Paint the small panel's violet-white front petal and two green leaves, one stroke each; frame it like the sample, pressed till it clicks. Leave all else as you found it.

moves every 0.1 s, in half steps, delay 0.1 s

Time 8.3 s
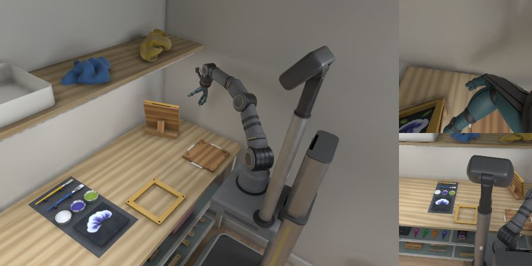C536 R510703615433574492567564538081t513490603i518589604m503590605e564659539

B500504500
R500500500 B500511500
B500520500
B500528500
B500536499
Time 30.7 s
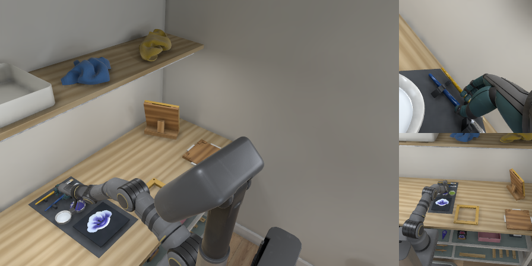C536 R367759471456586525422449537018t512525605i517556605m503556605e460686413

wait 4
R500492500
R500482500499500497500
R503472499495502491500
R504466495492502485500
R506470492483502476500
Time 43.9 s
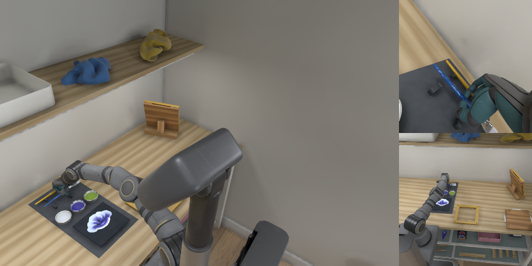C536 R368758472500600500410500543001t515529590i515548591m505538554e459693425

hold
hold
R504500497498502495500
R508502493498506490500
R514506489495510482500
R518510486495514478500
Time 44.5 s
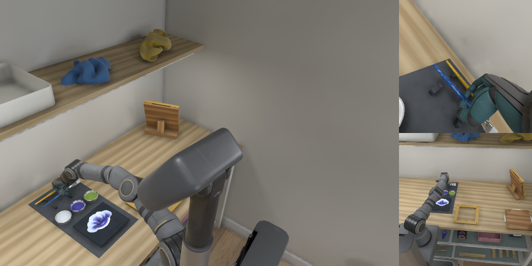C536 R369758472503600499411503545001t515529590i515548591m505538554e459692425

R517514488495512478500
R513516491497510483500
R507516495
R505516498
R501512498
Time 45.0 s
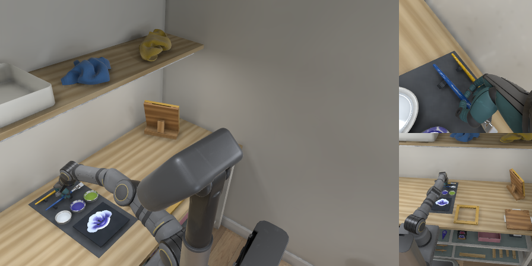C536 R372761469515599496415515551001t515529590i515548591m505538554e455693422

R500508500
R500504500
hold
hold
hold
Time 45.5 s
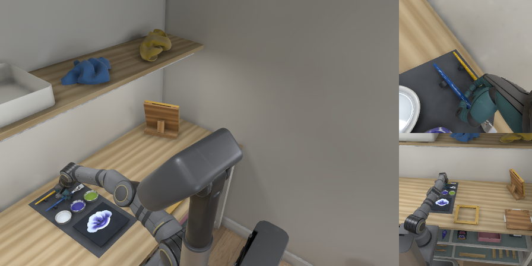C536 R372763469515599496415515551001t515529590i515548591m505538554e455694422

Rt500502499i500498499
Rt499500500i500499500
Rt500499500i500501500
Rt500498500i500502500
Rt501497500i500503500
Rt500497500i499503500
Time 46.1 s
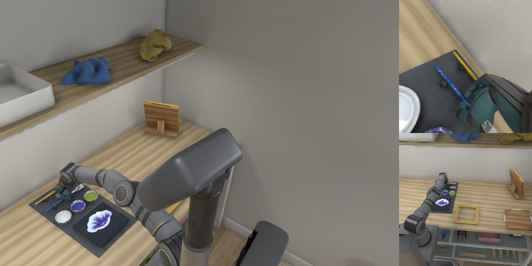C536 R372763469515599496415515551003t514528590i515549591m505538554e455694422

Rt500497500i499504500m500500501
Rm500499504
Ri500503500m500500505
Rm500500505
Ri500501500m500500505
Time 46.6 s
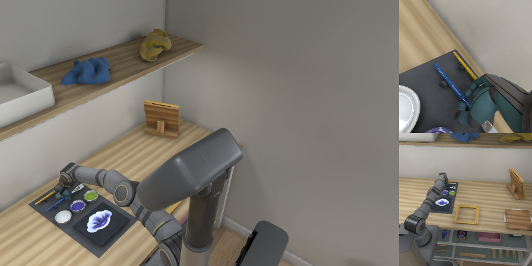C536 R372763469515599496415515551009t515524590i515554591m505537557e455694422

hold
hold
R499498502
R496498503
R493500505
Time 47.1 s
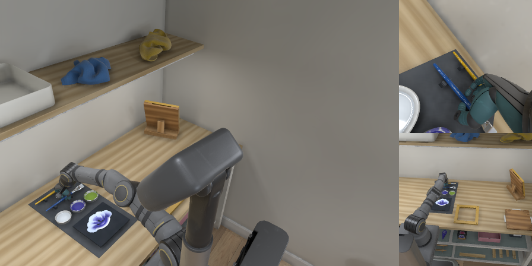C536 R372763470515599496415515551009t514524590i515555591m505537562e455694422

R491500505
hold
R497496501
R502486501
R505474498
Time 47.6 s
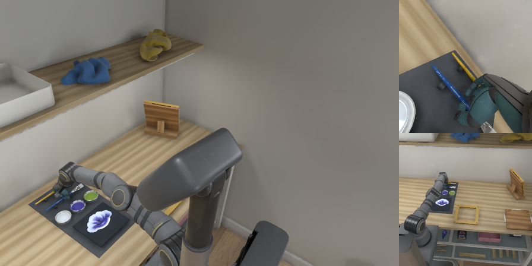C536 R371762470515599496415515551009t514524590i515555591m505537562e453698420

R507462499503502508500
R508454497507502517500
R508450497511502528500
R511450496515502534500e560404518
R512458495515502534500
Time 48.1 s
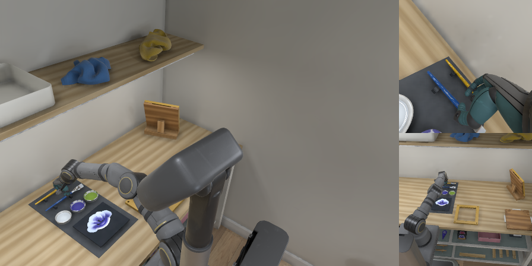C536 R372754470505600501415504552009t514524590i515555591m505537562e458686423

R512466495512502530500
R507478495
R504488497502500510500
R500496500
hold
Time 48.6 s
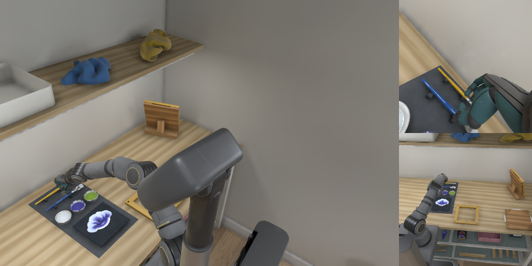C536 R373749469489599507416487553009t514524590i515555591m505537562e465673424

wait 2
Rt500499501i500501502m500500501
Rt500494507i499508509m500500508
Rt500482514i499520514m499512530
Rt500474513i501528511m498531540
Rt501472506i503525504m499549534
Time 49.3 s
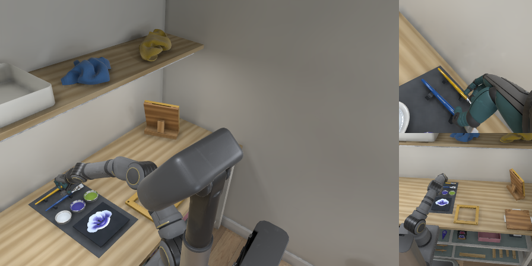C536 R372749469489599507416487552027t515514600i513569603m504539580e465673424

Rt498482501i503512500m500538518
Rt498490499i503506499m500525503
Rt498495499m500513499
hold
hold
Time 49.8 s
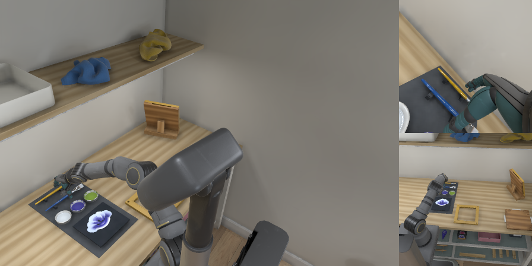C536 R372749469489599507416487552081t513490603i517587605m504587605e465673424

R502500501501500503500t500506501i500495500m500492500
R503500499503502504500t500512501i500489500m500487500
R504500497505502507500t500512501i500489500m500487500
R504502493508502511500t500513500m500488500
R505510489509500513500t500512500i500493499m500488500
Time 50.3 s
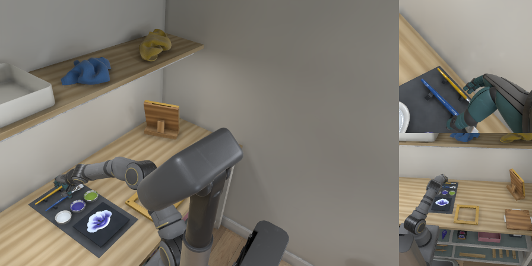C536 R373749469486599509417484553063t513500605i517576606m504577605e465672423

R507504490510500516500t500513500i500489500m500488500
R509502491510500516500t500513500i500488500m500488500
R506488496513502520500t500511500i500488500m500489500e429488399
R508488497515502520500t500509500m500495500e440500413
R506486501516502521500t500503500i500495500m500495500e453506428
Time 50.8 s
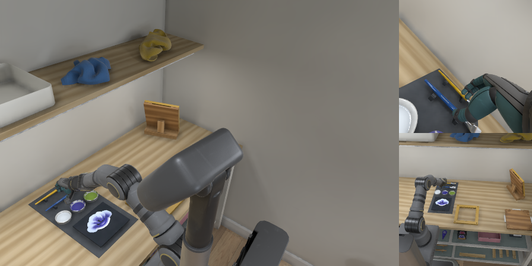C536 R373750467475596515419470551030t513518605i517562605m504560605e454666408

R507490499515502519500t500503500i500496500e467510448
R508496497514502518500t500504499i500496499e473512460
R506500496512502517500t501516495i500489497m500494498
R506502496511502514500t500504499i500497499m500499499
R505506498510500512500t500497501i500502501m500501500
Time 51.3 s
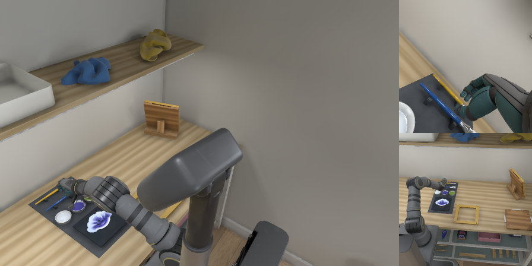C536 R374748466462589524425455549013t513528603i517552604m504554604e447667396

R505512498507500508500
R503514499
R502518501
R500518500
R500516500
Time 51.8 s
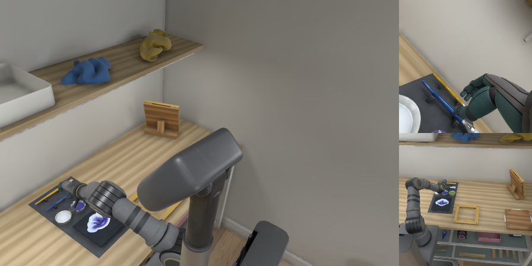C536 R375751466458586528427450547022t513522605i517556605m504556605e445670394

R500512500
R500508500
hold
hold
hold
R498504504
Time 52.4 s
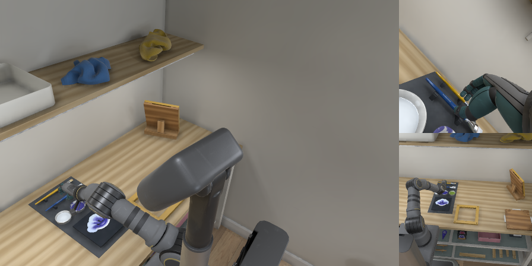C536 R374753466458586528428450547022t513522605i517556605m504557605e444672394

R496510505
R492520507
R489526508
R488528510
R489524508
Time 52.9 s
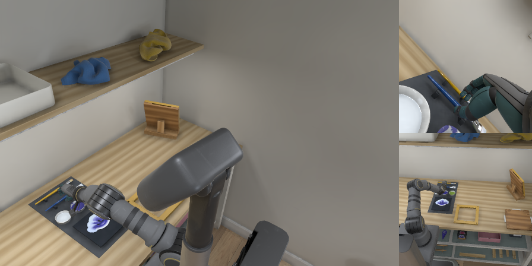C536 R373756467458586528427450547022t513522605i517556605m504557605e443675395

R492516507
R494510504
hold
hold
hold
